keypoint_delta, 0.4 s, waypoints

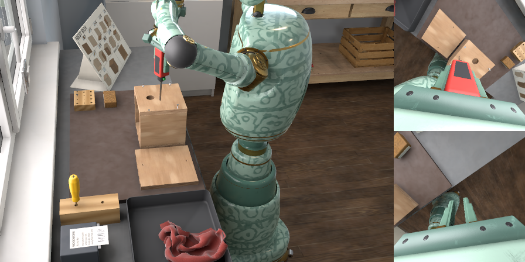R -49 927 2013, -3 100 -1, 17 2 98, 20. L -76 826 1494, -3 100 -1, -64 -1 77, 42. Base. Camera 1215, 3 59 80, 100 -6 0

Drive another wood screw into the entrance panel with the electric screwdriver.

R500500500 L558500512507501492494500507 B500500500
